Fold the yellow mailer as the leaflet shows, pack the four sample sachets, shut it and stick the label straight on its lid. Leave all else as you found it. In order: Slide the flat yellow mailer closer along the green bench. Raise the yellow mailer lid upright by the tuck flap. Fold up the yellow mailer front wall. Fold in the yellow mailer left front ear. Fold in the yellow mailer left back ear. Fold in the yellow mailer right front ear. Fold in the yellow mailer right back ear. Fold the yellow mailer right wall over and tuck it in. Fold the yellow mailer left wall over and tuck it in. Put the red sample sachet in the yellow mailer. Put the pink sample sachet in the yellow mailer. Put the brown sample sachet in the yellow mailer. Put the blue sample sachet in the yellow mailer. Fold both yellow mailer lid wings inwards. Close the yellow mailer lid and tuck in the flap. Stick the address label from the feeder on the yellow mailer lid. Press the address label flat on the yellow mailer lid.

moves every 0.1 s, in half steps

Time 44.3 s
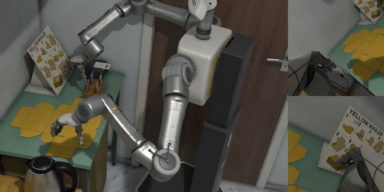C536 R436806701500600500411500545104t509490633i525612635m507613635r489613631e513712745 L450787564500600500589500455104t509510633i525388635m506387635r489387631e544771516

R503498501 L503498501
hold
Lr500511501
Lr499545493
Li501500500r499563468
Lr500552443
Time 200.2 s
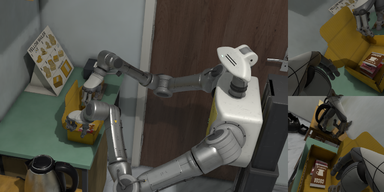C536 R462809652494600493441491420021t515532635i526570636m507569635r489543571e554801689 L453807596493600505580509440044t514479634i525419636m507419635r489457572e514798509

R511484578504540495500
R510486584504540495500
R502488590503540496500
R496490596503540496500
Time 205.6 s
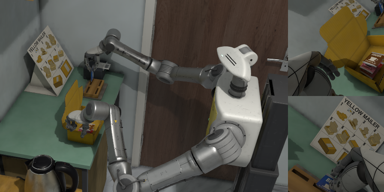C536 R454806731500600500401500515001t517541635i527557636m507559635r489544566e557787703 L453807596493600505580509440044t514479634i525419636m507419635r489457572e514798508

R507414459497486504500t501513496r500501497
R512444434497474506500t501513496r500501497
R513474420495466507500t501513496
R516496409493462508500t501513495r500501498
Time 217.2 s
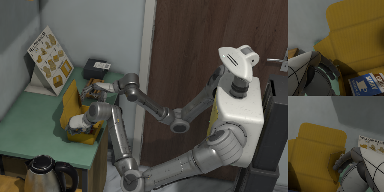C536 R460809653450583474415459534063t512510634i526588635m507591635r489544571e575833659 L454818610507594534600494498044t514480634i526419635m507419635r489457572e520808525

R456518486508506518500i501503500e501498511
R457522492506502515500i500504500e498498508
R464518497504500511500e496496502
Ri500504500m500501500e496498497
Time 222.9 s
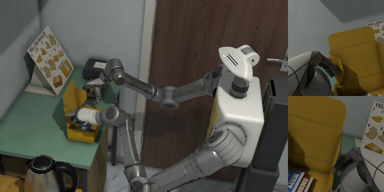C536 R459818663495594466405506531043t514522635i525580635m507581635r489543571e561814682 L453809617468584543593536498063t512489634i525411635m507409636r489457572e528816525

Rt499496500i499508501 L471514539499488519500e479478521
L466516533499492519500i501498500e486484519
Ri499509501 L463522525499496519500i501497501e494492517
L464522518499498514500i500496501
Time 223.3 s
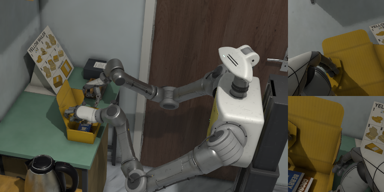C536 R459818663494594466405506531043t514521634i525580635m507581635r489543571e561814682 L446812625452579539587550506063t512489634i526411635m507410635r489457572e525813530

L475518509499500507500i500497500
Ri500510501 L492508502i500497500
Rt500501500 L517490489502504492500e494494481
Rt500502500 L537476475501506481500i500498500e487490464
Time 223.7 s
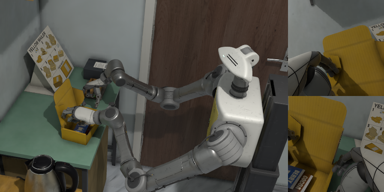C536 R459819663493594466405504531047t513518635i526581635m507581635r489543571e562815681 L444813625451578540586551506064t512489634i526408636m507409636r489457572e525813529

L542472461501510477500e485488451
L537476452500514475500
L525482443499518473500i499500500
Ri498509502 L514486438497522474500
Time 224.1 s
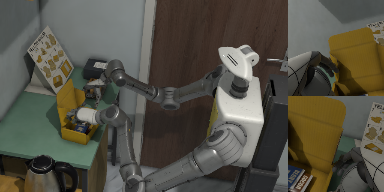C536 R459819663493594466405504531045t513520635i526581635m507581635r489543571e562815681 L452809616468584544593536498065t512489634i526407636m507409636r489457572e522811518

L507486434496520477500i500502500
L508480436496516480500
L528462443493508483500i500501500e482466446
L548450455491502487500e480464463
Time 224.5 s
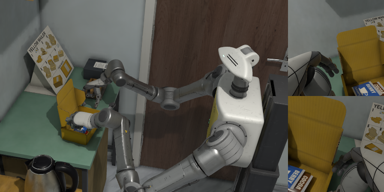C536 R459819663492594466405504531045t513520635i526581635m507581635r489543571e562815682 L456804604485589544596523487064t512489634i526409636m507409636r489457572e520806505

L538462474492500493500e486476483
L516484491
hold
hold
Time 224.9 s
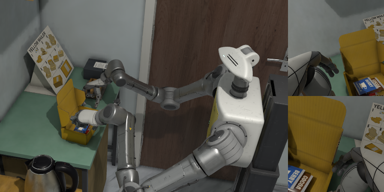C536 R459819663492594466405504531045t513520635i526581636m507581635r489543571e562815681 L461800600487590541597520486064t512489634i525409636m507409636r489457572e518803503

hold
Ri499510501
L499502503
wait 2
L498500501
hold
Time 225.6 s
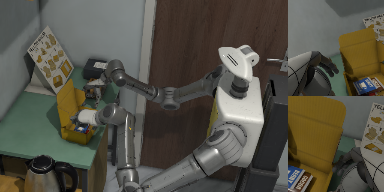C536 R459819663492594466405504531045t513520635i526581635m507581635r489543571e562815681 L461800601487591541597520486064t512489634i525409636m507409636r489457572e518803503

R503524496i498510501 L495494503499500498500t500499500i500501500m500502500
R503508496 L476468515495502496500t501496500i500505500m500505500
R503492496500502491500 L455436527491504496500t501492500i500508500m500509500
R499490494501512493500i499509501 L444416535488506495500t502490500i500510500m500510500
